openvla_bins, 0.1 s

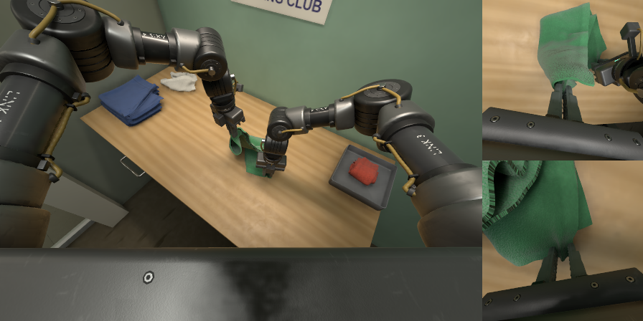R 115 56 757, 0 54 84, 99 13 -8, 20. L -28 -101 640, 17 54 83, 70 53 -49, 4. Base. Head 0 57. Camera 1533, 0 -54 -84

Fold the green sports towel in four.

127 128 128 128 128 128 26 128 128 128 128 128 128 4 128 128 128 128 128
